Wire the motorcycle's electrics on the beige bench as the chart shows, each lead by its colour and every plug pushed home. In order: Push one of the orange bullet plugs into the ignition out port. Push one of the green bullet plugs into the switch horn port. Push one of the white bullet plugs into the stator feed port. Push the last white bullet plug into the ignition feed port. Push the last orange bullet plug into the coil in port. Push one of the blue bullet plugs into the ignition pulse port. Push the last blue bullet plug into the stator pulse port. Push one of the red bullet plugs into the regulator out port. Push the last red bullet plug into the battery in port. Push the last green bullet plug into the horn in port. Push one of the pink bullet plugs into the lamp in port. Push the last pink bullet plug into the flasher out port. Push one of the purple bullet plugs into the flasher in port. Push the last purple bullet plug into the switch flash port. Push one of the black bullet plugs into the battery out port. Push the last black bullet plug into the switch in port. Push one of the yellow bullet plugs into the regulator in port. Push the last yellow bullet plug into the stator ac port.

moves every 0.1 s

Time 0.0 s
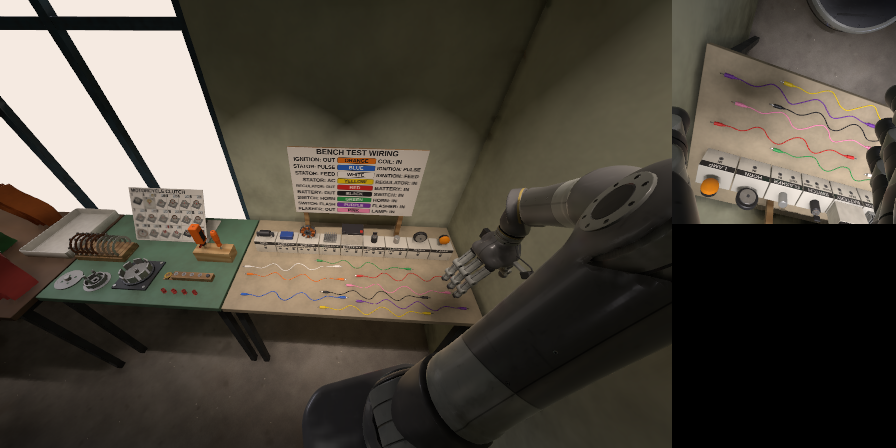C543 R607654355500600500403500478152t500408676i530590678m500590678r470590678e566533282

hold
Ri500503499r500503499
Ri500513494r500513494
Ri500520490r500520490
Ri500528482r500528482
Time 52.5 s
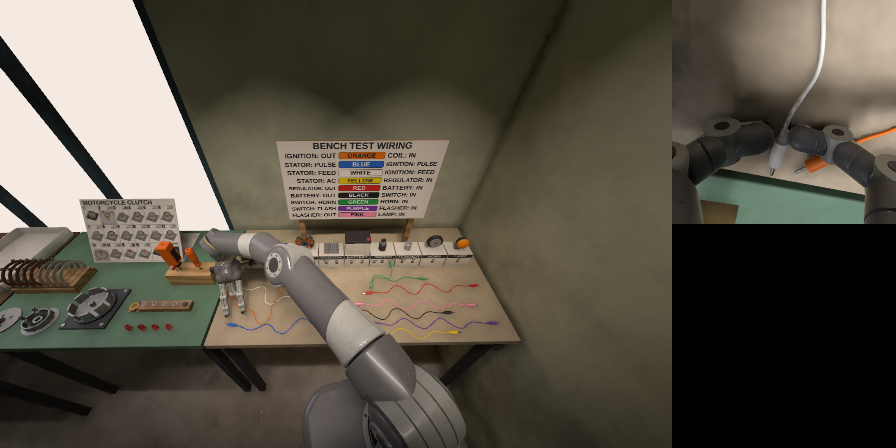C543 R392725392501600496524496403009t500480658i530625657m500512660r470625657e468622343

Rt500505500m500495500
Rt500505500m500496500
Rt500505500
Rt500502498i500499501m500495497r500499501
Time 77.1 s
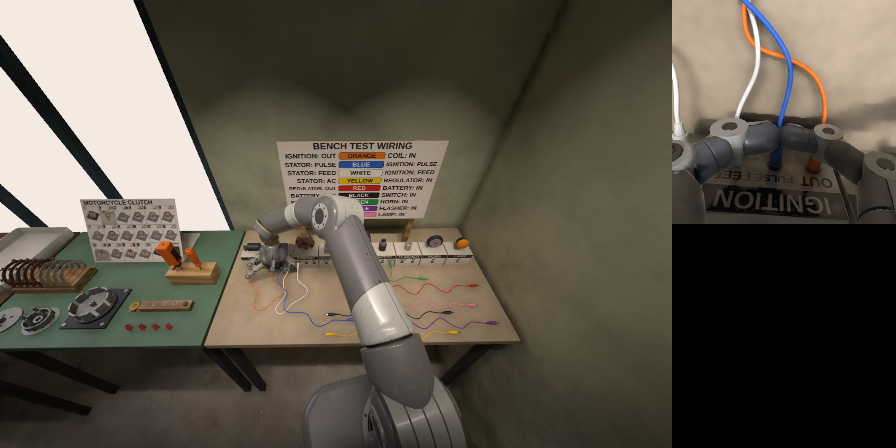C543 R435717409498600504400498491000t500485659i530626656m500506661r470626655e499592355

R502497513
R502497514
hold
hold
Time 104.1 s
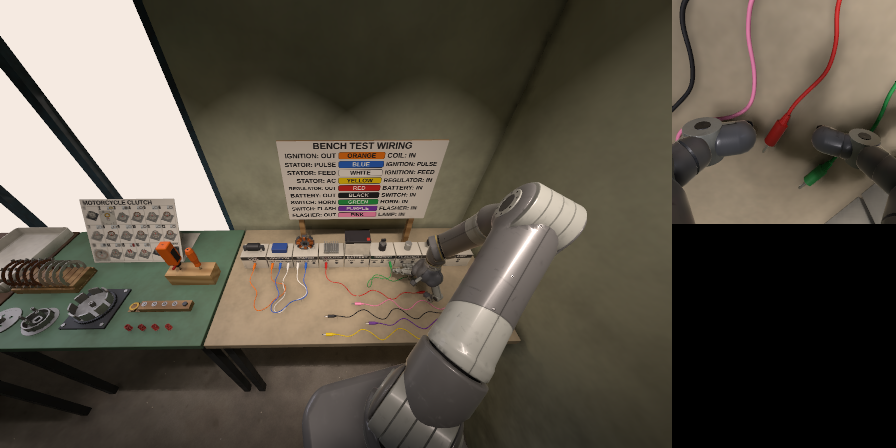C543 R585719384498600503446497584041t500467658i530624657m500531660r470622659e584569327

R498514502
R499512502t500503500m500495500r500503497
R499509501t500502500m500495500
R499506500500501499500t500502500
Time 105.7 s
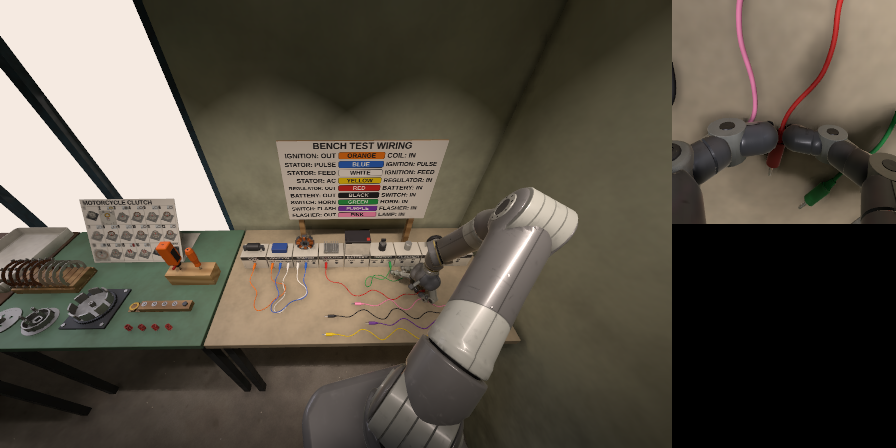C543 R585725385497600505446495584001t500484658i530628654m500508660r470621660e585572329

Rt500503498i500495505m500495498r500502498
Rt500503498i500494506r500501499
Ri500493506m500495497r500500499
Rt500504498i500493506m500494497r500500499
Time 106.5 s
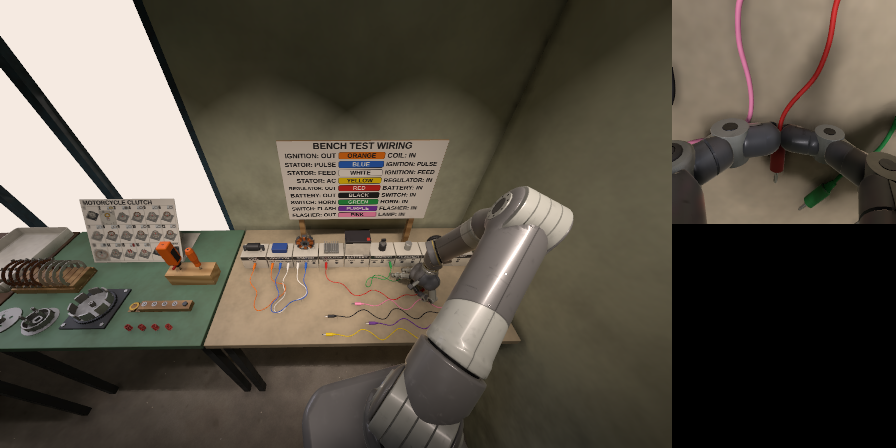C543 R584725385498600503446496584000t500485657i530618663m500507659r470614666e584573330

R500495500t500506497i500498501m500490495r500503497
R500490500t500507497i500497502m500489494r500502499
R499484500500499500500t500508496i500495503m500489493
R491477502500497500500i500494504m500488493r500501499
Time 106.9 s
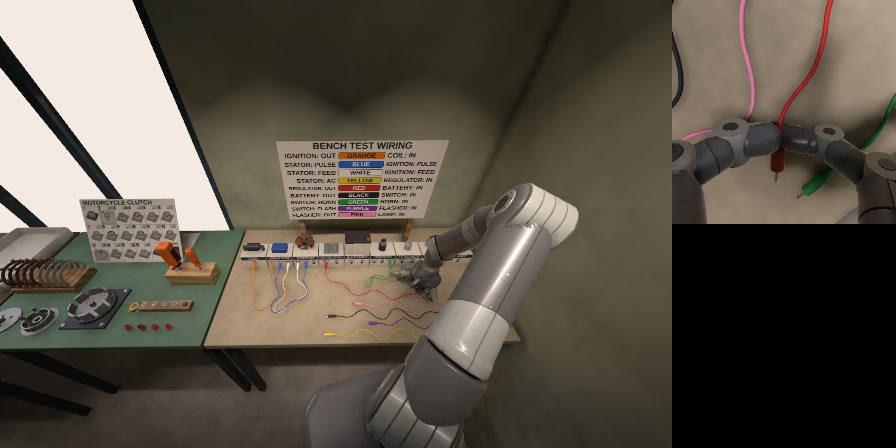C543 R584722385498600503446496584000t500486658i530616664m500506660r470615665e583569328

R481471504500494500500t500509495i500494504m500487492r500499500e493482490
R468472502500488500500i500495503m500486491r500496502e490481491
R458478498500483501500t500510495m500485491r500495503e485482495
R453485497500479501500t500510494i500497502m500484490r500493505e484487499
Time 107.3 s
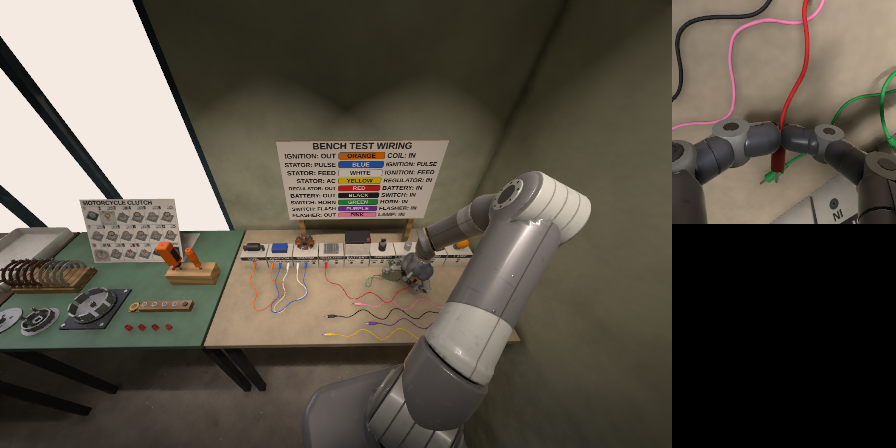C543 R571709386497600504432496573000t500486658i530608669m500507660r470612666e578561324

R451491497500476501500
R452498500500476501500t500511494i500497502m500483489r500495503
R452503504500476501500t500512493m500482488r500496502
R452508508500475501500
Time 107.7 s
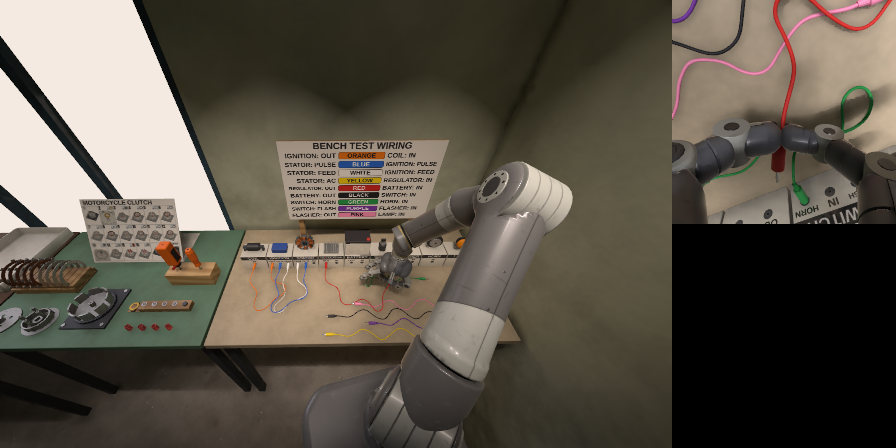C543 R549707386495600503410495543000t500486658i530606671m500507661r470606671e571559328

R455512513500476501500i500497501m500480487r500497501
R458515518500477501500t500513492i500497502m500480486r500498501
R463516523500480501500i500497502m500479486r500497502
R475515527500486501500t500514491m500478485
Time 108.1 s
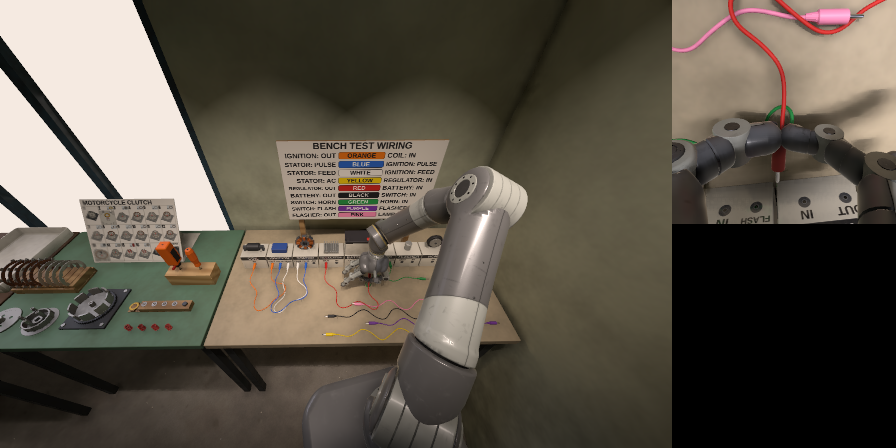C543 R532713392494600500401494512000t500486658i530603672m500507661r470603672e566568339

R488513528501492501500i500497501m500478484r500497502
R496509522501496501500
R499505513500498500500t500515490i500497501m500476483r500497501
R499502506501499500500
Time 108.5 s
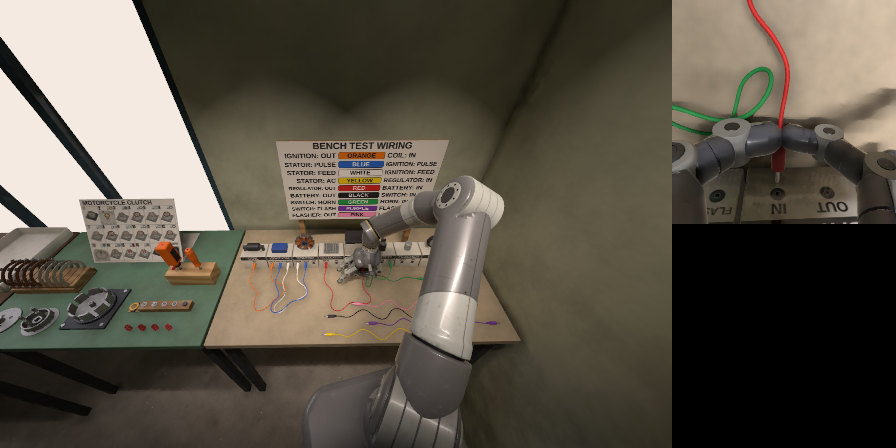C543 R527718402493600499400493500000t500486658i530600674m500507661r470600674e564577345

Rt500516490i500498501m500475482r500497501
Rt500517489i500497502m500474481r500498501
hold
R500500500500500501500i500497502m500474480r500498501
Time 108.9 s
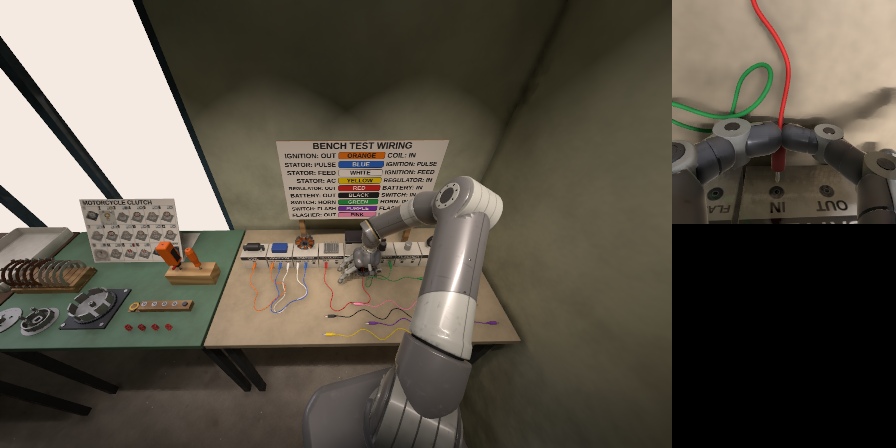C543 R527718403493600500400493499000t500486659i530597675m500507661r470597675e564577345

R502500500500497504500
R503500501501495507500
R503500504501497505500
R501500507
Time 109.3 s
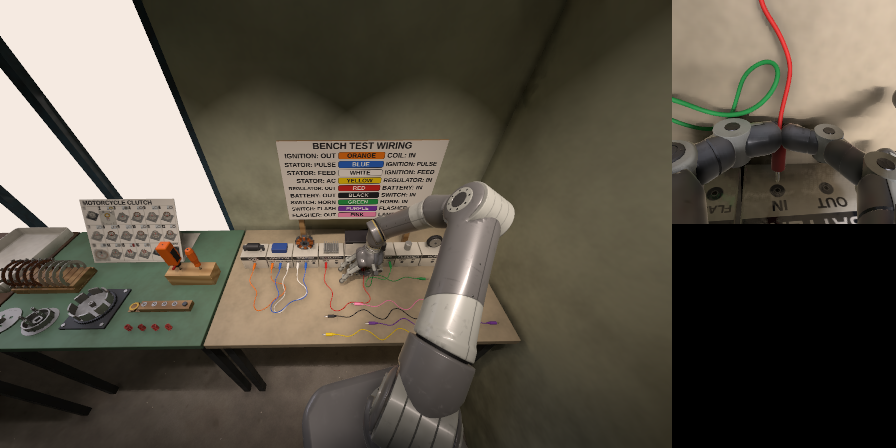C543 R528718404486599500401486494000t500486659i530595676m500507661r470596675e570579344

R499501508
R499501507
R500501506
R500501506500499499500e501506503
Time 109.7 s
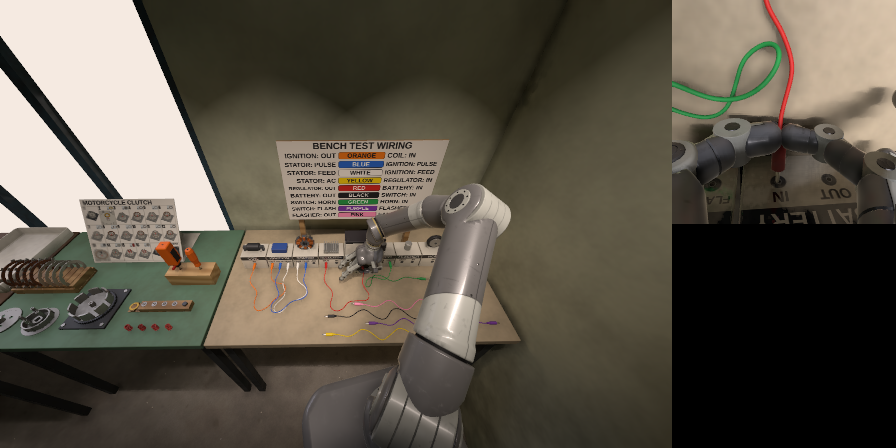C543 R528719407486599500401486494000t500487659i530595676m500507661r470596675e570581345

R499497506503497496500e493495501
R499492506507496493500
R498490507508496493500
R498490509507497494500
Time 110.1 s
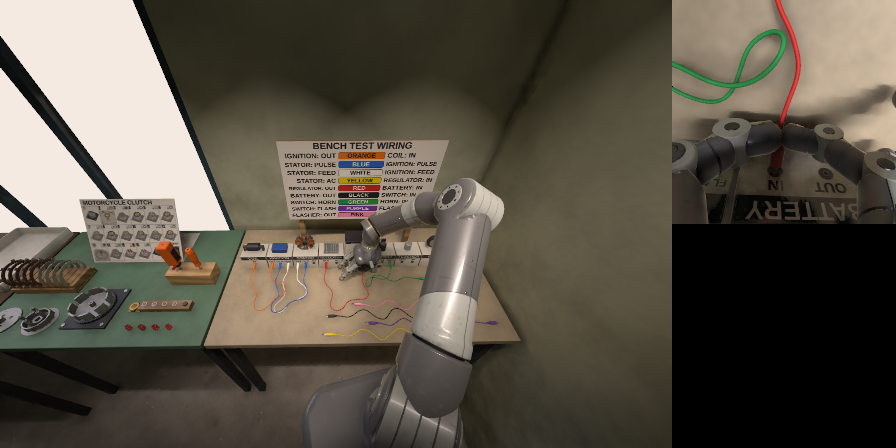C543 R528717409494600506401494489000t500486659i530595676m500507661r470596676e565577345

R500493509505498496500
R500494511
R499495513
R500495514
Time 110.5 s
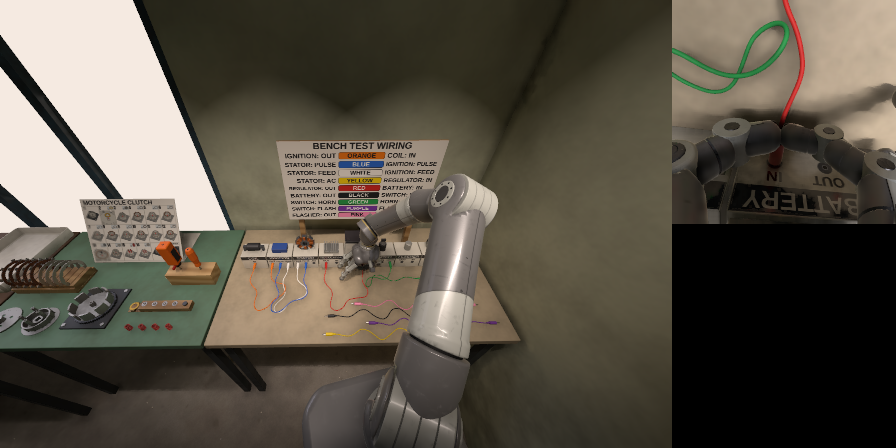C543 R527717411497600509401498488000t500486660i530595676m500507661r470596676e562576346

Rt500519487m500473480r500499501
R500495510
hold
hold
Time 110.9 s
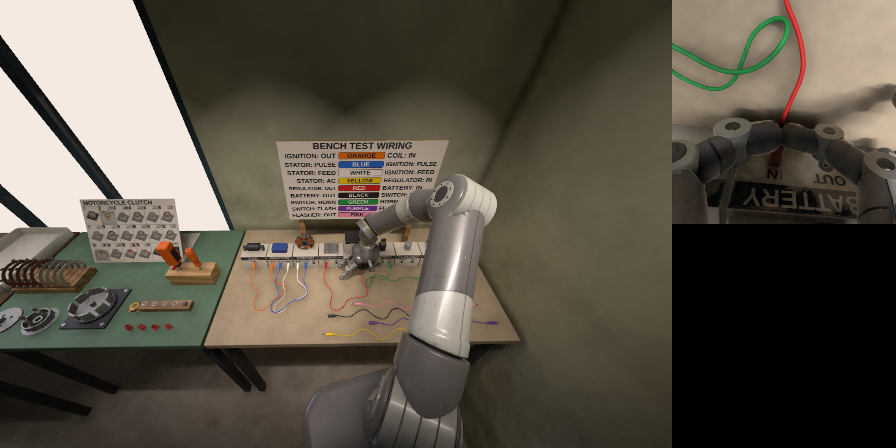C543 R527717411497600508401498488000t500486660i530595676m500507662r470595676e562576346

R500495506t500515489i500502499m500476482r500502499
R500495501t500502494i500514492m500494492r500514492
R501496500t500488498i500522487m500516498r500522487
R501496499t500482500m500522499
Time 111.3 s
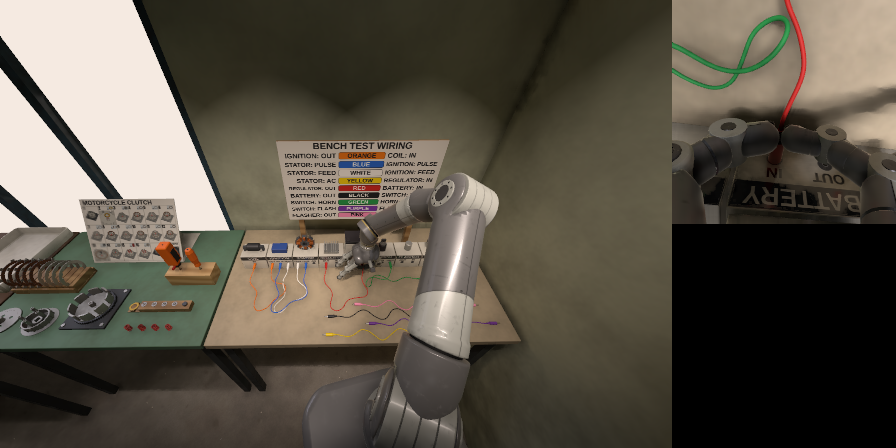C543 R528716411497599510401498487007t500482658i530611668m500512659r470611668e562575345

Rt500479501i500516489m500527501r500516489
Rt500487502i500511491m500515501r500511491
R500500500t500494500m500506500
R500497498t500499500
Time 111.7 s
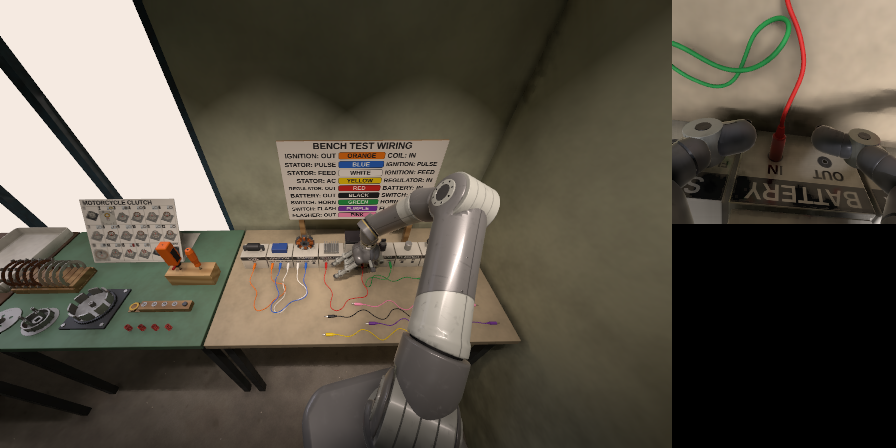C543 R528716410497599510401498487042t500466659i530622659m500532660r470623658e562574344

R500491495t500501499i500503497m500499500
R503486492t500501499
R515480489500500501500i500504496
R529478488500500502500
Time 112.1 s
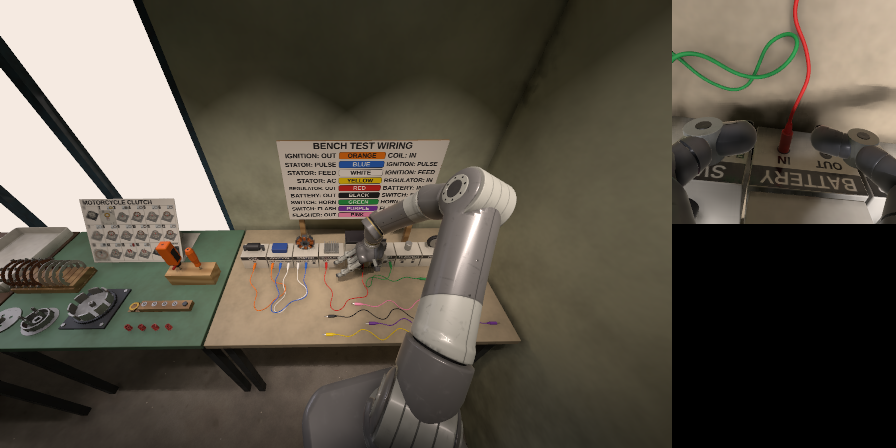C543 R531710407497599511401498487041t500467658i530622660m500531660r470625657e564568340

R545486492500501503500
R556497499500501504500i500504496
R560504502500501504500i500503497
R560505502501501503500e541517481
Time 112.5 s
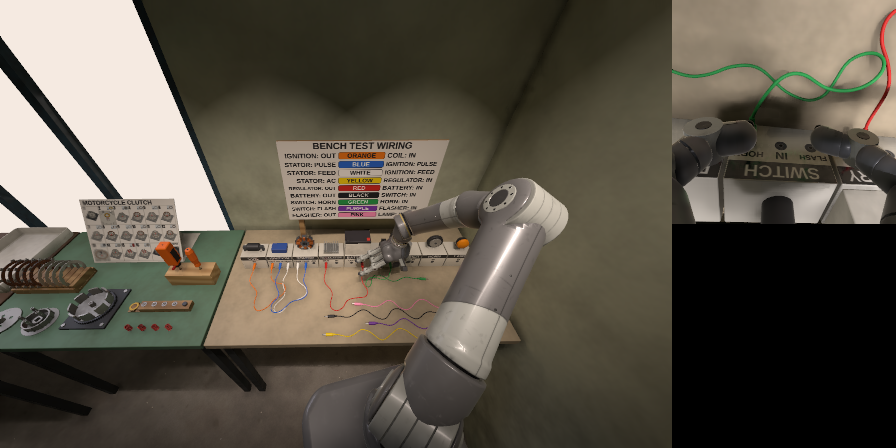C543 R553707405492599511401493488041t500467658i530622660m500531660r470625657e580569330

R556507501501501503500
R552510501
R539516501500500501500
R525521501
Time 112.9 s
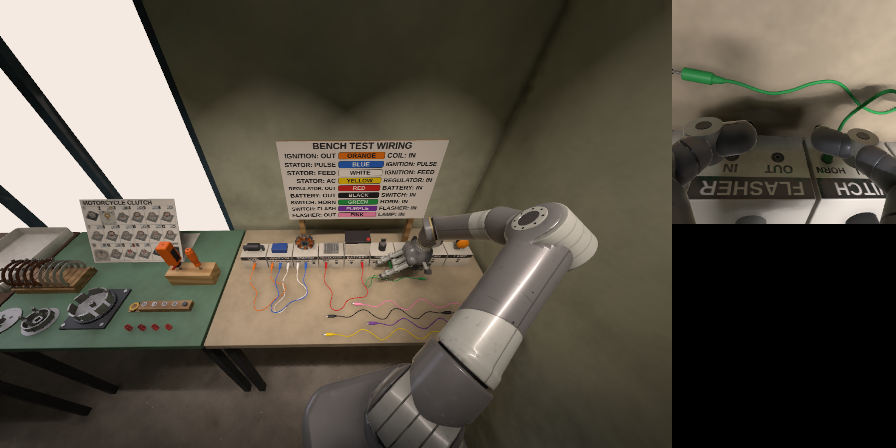C543 R575711406488599512401490488041t500467658i530621660m500531660r470625657e593578324

R513518500501500500500i500503497
R507512499
hold
R500501500i500503497
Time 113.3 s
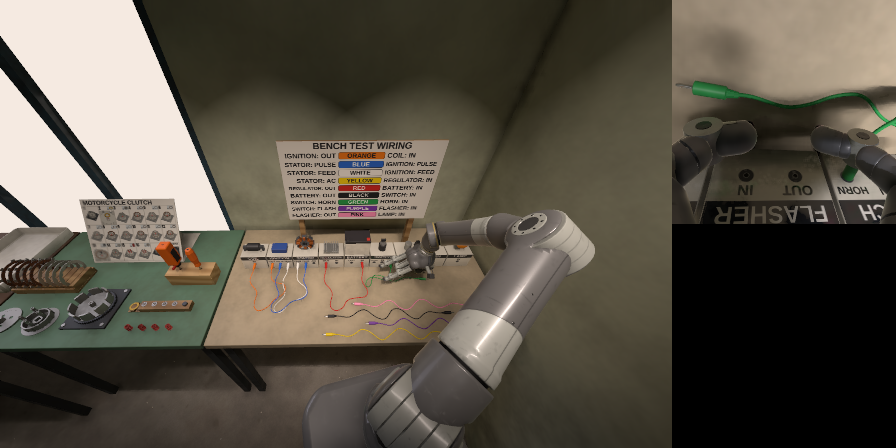C543 R579717406488598513401490488041t500467658i530620661m500531660r470625657e596582325

hold
hold
R499507500i500503497
R499515500
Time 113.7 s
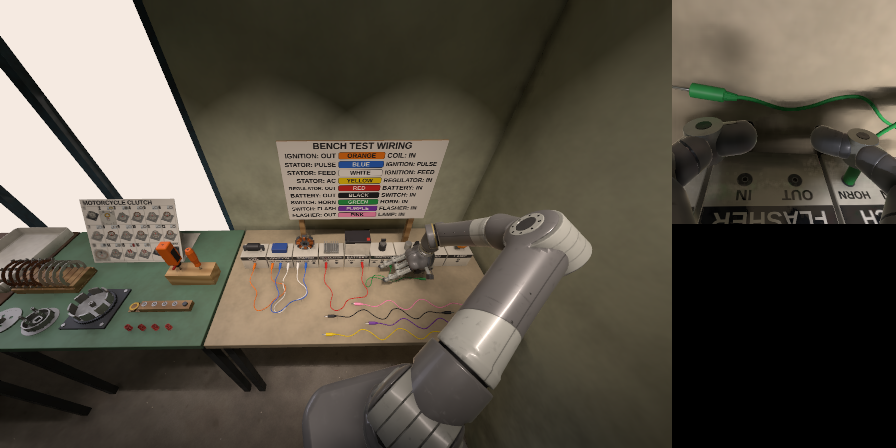C543 R579719406488598513401490488041t500467658i530619662m500531660r470625657e596583325

R499516500i500503497
R499513499i500503497
R499507496i500503497
R500502491
